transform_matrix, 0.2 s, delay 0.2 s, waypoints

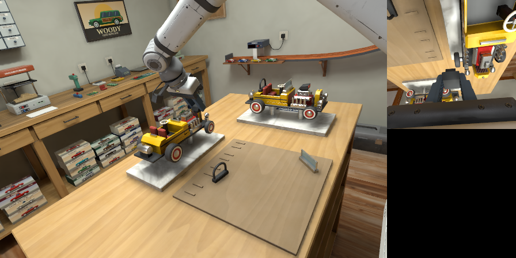R 683 -137 188, -4 -52 -85, 100 -6 -1, 29. Camera 213 403 451, 62 -66 -43, -77 -62 -15
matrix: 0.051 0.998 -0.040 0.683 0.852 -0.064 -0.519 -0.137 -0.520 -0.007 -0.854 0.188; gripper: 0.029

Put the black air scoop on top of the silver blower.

matrix: 0.000 1.000 0.001 0.759 0.850 0.000 -0.527 -0.158 -0.527 0.001 -0.850 0.176; gripper: 0.000
